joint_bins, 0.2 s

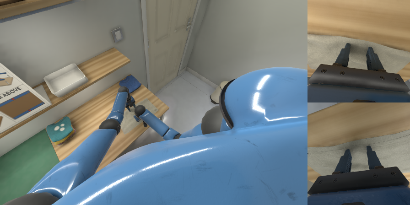R joints -26 -2 97 -2 -85 11, 427 -50 20, 17 5 -98, -26 97 1, 42. L joints -24 37 41 6 -86 -142, 548 -14 21, -17 -4 -98, 26 -97 0, 45. Torso joints 767. Base. Camera 91 -27 856, 45 -20 -87, -41 -91 0

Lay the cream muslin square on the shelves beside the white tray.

128 128 128 128 128 128 115 128 129 125 128 130 128 122 128 128 128 128
